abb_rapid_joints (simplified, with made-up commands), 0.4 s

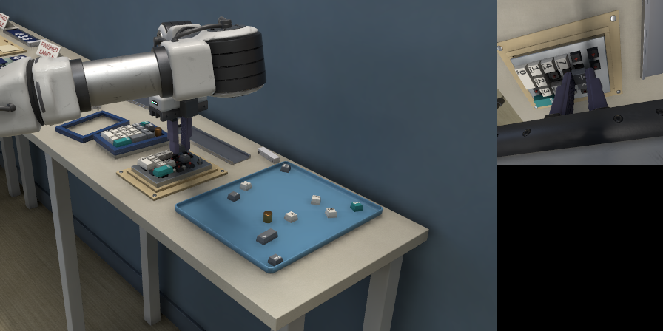R joints 18 97 -99 104 -86 80 -18, 656 274 57, 0 0 -100, 97 22 0, 17. Torso joints 626. Base. Camera 225 -798 593, 43 78 -45, 88 -47 3
MoveAbsJ [17.7,96.9,-99.4,104.1,-85.6,79.5,-17.5], v10, fine, tool0;
g_MoveTo 17.1;
Set_torso [626.1];
Set_base [0.0,0.0,0.0];

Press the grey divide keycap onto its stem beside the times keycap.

MoveAbsJ [18.0,96.7,-99.5,104.4,-85.9,79.2,-17.6], v10, fine, tool0;
g_MoveTo 13.2;
Set_base [0.1,0.1,0.0];
